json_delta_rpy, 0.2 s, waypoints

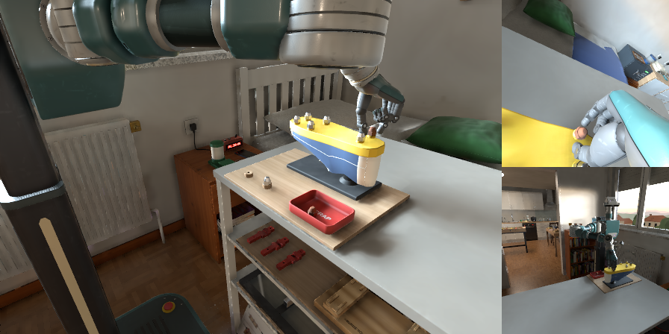R 566 -337 161, 0 2 -100, 92 -39 0, 15, tips 15 26 124, 15 69 126, 6 43 74, -10 40 66, -22 39 59. Base. Camera -50 -673 397, 54 71 -45, 79 -61 -4

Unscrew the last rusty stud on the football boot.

{"arm": {"position": {"x": -0.1, "y": 0.7, "z": -0.9}, "rotation": {"roll": -0.5, "pitch": 0.2, "yaw": -26.5}, "thumb": {"thumb_x": 0.0, "thumb_y": -0.1, "thumb_z": 0.0}, "index": {"index_x": -0.1, "index_y": -0.4, "index_z": 0.0}, "middle": {"middle_x": -0.1, "middle_y": 0.1, "middle_z": 0.3}, "little": {"little_x": 0.2, "little_y": 0.0, "little_z": 0.1}}, "base": {"forward": 0.0, "left": -0.1, "turn_left": 0.0}}
